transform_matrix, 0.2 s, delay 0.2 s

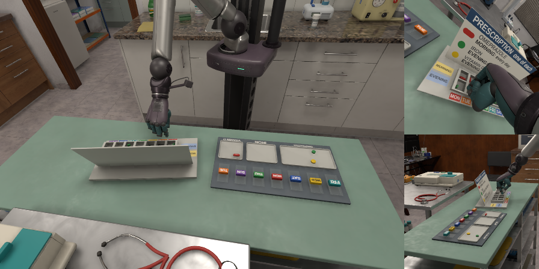R 573 -37 874, -1 0 -100, 93 37 -1, 0, tips 21 44 80, 17 48 125, 6 44 74, -10 40 66, -22 39 59. Base. Camera 988 385 1414, -61 -38 -69, -50 87 -4
matrix: -0.368 0.930 -0.005 0.573 0.930 0.368 -0.002 -0.037 0.000 -0.005 -1.000 0.874; gripper: 0.000; thumb: 0.021 0.044 0.080; index: 0.017 0.048 0.125; middle: 0.006 0.044 0.074; ring: -0.010 0.040 0.066; little: -0.022 0.039 0.059
base: 0.000 0.000 0.000

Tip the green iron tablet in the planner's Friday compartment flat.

matrix: -0.090 0.996 -0.005 0.630 0.996 0.090 -0.001 -0.129 -0.001 -0.005 -1.000 0.875; thumb: 0.021 0.044 0.081; ring: -0.010 0.040 0.067
